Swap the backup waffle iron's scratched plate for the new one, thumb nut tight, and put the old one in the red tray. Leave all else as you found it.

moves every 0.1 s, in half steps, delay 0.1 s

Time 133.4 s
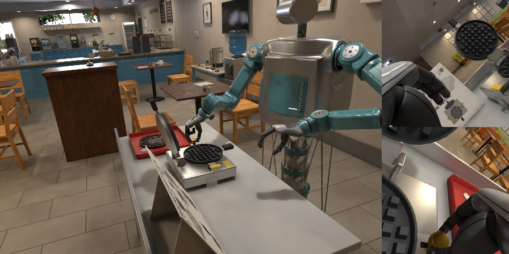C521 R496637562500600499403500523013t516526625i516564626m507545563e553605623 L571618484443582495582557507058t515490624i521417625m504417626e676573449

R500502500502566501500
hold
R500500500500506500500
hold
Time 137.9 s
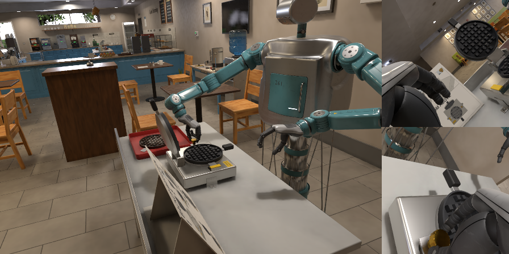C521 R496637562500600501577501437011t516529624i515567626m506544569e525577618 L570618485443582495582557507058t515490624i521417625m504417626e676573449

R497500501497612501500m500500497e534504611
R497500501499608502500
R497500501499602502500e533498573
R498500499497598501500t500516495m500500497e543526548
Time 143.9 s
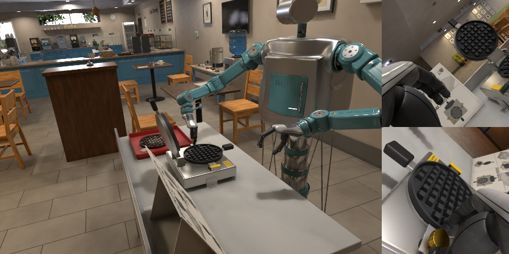C521 R496638562500600501509501400012t515529624i516567625m507544566e534585638 L570618484443582495582557507058t515490624i521417625m504417626e676573449

R498500499500600500500m500500497e541526529
R498500499500602500500
R498500499499608502500
R498500499499612502500
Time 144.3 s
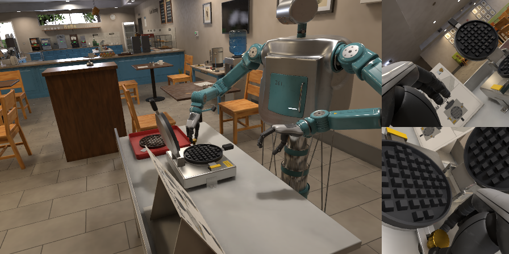C521 R497638562501600501439501421012t515528624i516566625m507544563e543590645 L570618484443582495582557507058t515490624i521417625m504417626e676573449

R498500499499614502500
R497500501502616501500
R497498501502616501500
R497498498502614501500
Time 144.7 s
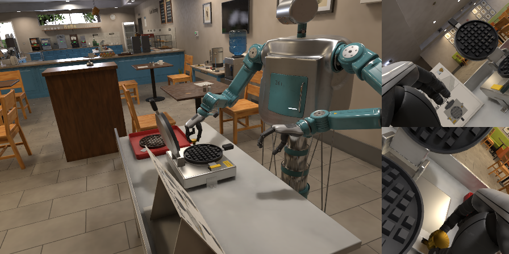C521 R497638562500600499400500492013t514527624i516566625m507544563e553603631 L571618484443582495582557507058t515490624i521417625m504417626e676573449

R498498499503614499500
R498498499503586499500t504518496i501488497m500501500
R499498497503540499500
hold
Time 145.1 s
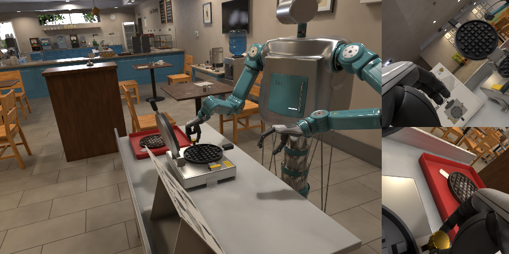C521 R496638561500600499418500557013t513527624i516565625m507544563e557608608 L570618484443582495582557507058t515490624i521417625m504417626e676573449

hold
R500500500500500500500
hold
hold
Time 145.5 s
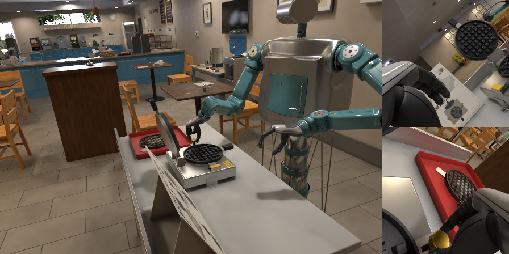C521 R497638562499600499419500559013t514527625i515566625m507545563e557608606 L570618484443582495582557507058t515490624i521417625m504417626e676573449

hold
hold
R498500499501492498500t503510498i501493498
R498500499504480498500t500501500i500499500
R498500499504448498500t500499500i500501500
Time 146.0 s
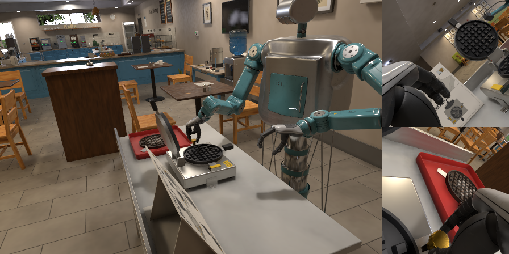C521 R497638562499600499417500556014t514526625i515566625m507545563e557608607 L570618484443582495582557507058t515490624i521417625m504417626e676573449

R497502501501414498500t499499500i500502500
R500502500501398498500t499499500i500502500
R502502501501396498500t499499499i500503500e476470609
R502502501501396498500t499498499
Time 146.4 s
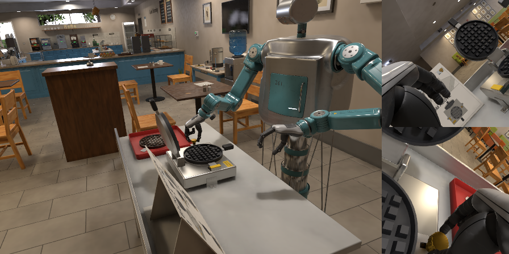C521 R496637561499600500400499499018t515523625i515568625m507545563e556607622 L570618484443582495582557507058t515490624i521417625m504417626e676573449

R503502499499396497500
R503502499499396497500
R502502501499396497500t501500500i500501500m500499505
R499502502499396497500t501501500m500500506
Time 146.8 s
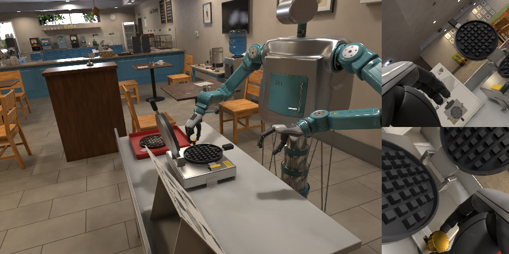C521 R496638561500600501428500431021t514521624i515570625m507545563e548597641 L570618484443582495582557507058t515490624i521417625m504417626e676573449

R499502502499396497500m500500506
R499500502498398499500t501501500m500500506
R499498502498398499500m500499505
R500500500499396497500m500500502
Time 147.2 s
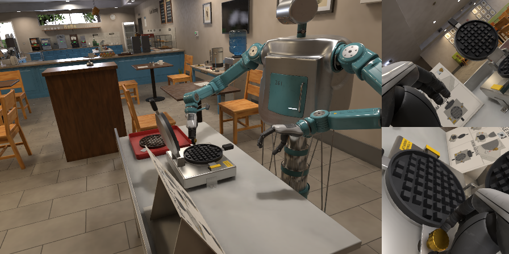C521 R496638562499600501494501400020t515522624i515570625m507544571e538585644 L570618484443582495582557507058t515490624i521417625m504417626e676573449

R499500497499396497500t500501500m500500502
R499498497498398499500
R501498498500398500500
R502498501503398499500
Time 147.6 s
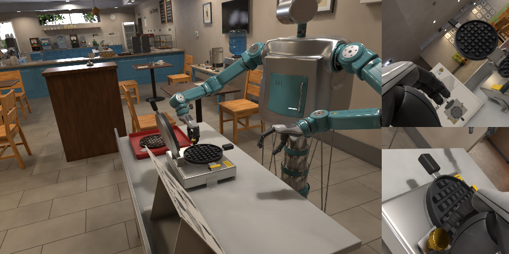C521 R496638561500600499564500423019t515523624i515571625m507544573e530583628 L570618484443582495582557507058t515490624i521417625m504417626e676573449

R500498500503398499500
R500498500503398499500
R500498500503404499500
R500498500503438499500
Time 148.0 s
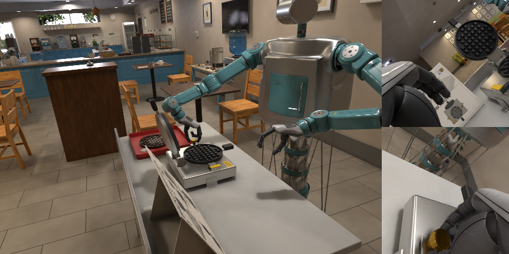C521 R496638561500600499599500487019t515523624i515571625m507544574e524576606 L570618484443582495582557507058t515490624i521417625m504417626e676573449

R500498500
R499498502502496501500
R499500502
Rt500503500i500497500
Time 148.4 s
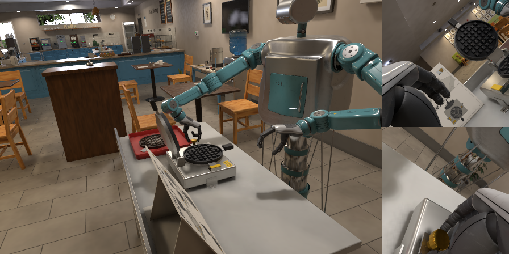C521 R496638561500600500600500506019t515523624i515571625m507544574e524573597 L570618485443582495582557507058t515490624i521417625m504417626e676573449

R500500500500502500500t500505500i500495500
R500500500500504500500i500498500
R499502502500506500500t500505500i500501500
R500500500500506500500t500501500i500497500
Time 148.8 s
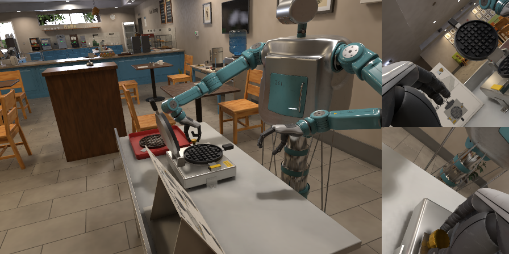C521 R496638561500600500600500504015t515527624i515570626m507544574e524573598 L570618484443582495582557507058t515490624i521417625m504417626e676573449

R500500500500506500500t501505498i501491498m500500499
R500500500500516500500t501511497i502484496m500500497
R500500500500552500500t501512497i502485496
R500500500500590500500t501513497i501485496m500500497
